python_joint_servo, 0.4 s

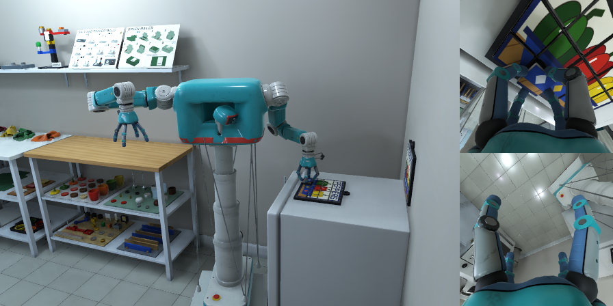R joints 48 82 -27 128 101 -104 -33, 334 -349 340, 0 0 -100, 0 100 0, 126, tips 0 -73 123, 72 0 123, 0 72 123, -72 0 123. L joints -53 2 28 137 -151 93 46, 20 432 35, 1 0 -100, 24 97 0, 40, tips 0 26 123, 26 0 122, 0 -27 123, -27 0 122. Torso joints 598. Base. Camera 1764 307 756, -94 -15 -31, -14 99 -4
right.servo_j([0.829, 1.427, -0.472, 2.228, 1.755, -1.820, -0.570])
right.gripper.move(0.126)
right.move_thumb(0.000, -0.073, 0.123)
right.move_index(0.072, 0.000, 0.123)
right.move_middle(0.000, 0.072, 0.123)
right.move_ring(-0.072, 0.000, 0.123)
left.servo_j([-0.926, 0.034, 0.485, 2.400, -2.641, 1.615, 0.801])
left.gripper.move(0.040)
left.move_thumb(0.000, 0.026, 0.123)
left.move_index(0.026, 0.000, 0.122)
left.move_middle(0.000, -0.027, 0.123)
left.move_ring(-0.027, 0.000, 0.122)
torso.move(0.598)
base.move(0.000, 0.000, 0.000)

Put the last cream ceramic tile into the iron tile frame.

left.servo_j([-0.917, 0.032, 0.484, 2.383, -2.648, 1.606, 0.803])
left.gripper.move(0.025)
left.move_thumb(0.000, 0.015, 0.118)
left.move_index(0.010, 0.000, 0.116)
left.move_middle(0.000, -0.010, 0.116)
left.move_ring(-0.011, 0.000, 0.116)
